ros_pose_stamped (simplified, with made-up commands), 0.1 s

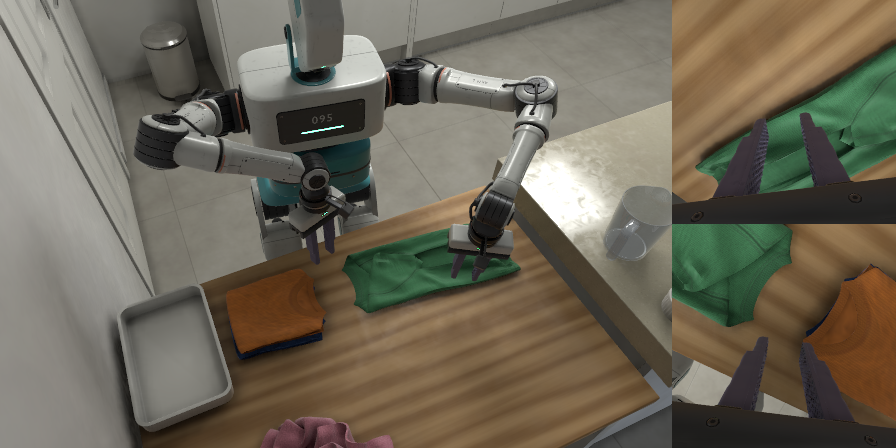R 338 -52 912, 8 2 -100, 49 -87 2, 36. L 471 259 902, -11 -2 -99, -35 -93 6, 37. Base. Camera 1080 -177 1952, -61 13 -78, 24 97 -2
right_pose: {position: {x: 0.3378, y: -0.0517, z: 0.9121}, orientation: {x: 0.966, y: 0.254, z: 0.043, w: 0.001}}
right_gripper: {position: 0.0363}
left_pose: {position: {x: 0.4705, y: 0.2594, z: 0.9017}, orientation: {x: 0.982, y: -0.181, z: -0.051, w: 0.019}}
left_gripper: {position: 0.0369}
base: {forward: 0.0000, left: 0.0000, turn_left: 0.000}

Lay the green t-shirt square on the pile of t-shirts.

right_pose: {position: {x: 0.3356, y: -0.0478, z: 0.9111}, orientation: {x: 0.969, y: 0.241, z: 0.048, w: -0.001}}
left_pose: {position: {x: 0.4705, y: 0.2483, z: 0.9017}, orientation: {x: 0.984, y: -0.168, z: -0.051, w: 0.015}}
